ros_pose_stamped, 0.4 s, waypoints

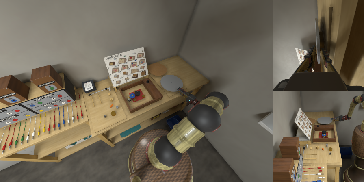R 445 -528 40, 98 19 -7, -7 -1 -100, 20. Base. Camera 41 153 900, 54 -24 -80, -41 -91 0
pose: {position: {x: 0.4450, y: -0.5281, z: 0.0402}, orientation: {x: -0.564, y: 0.466, z: -0.433, w: 0.526}}
gripper: {position: 0.0198}
base: {forward: 0.0000, left: 0.0000, turn_left: 0.000}

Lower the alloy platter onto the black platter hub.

pose: {position: {x: 0.4643, y: -0.5246, z: 0.0385}, orientation: {x: -0.564, y: 0.466, z: -0.434, w: 0.526}}
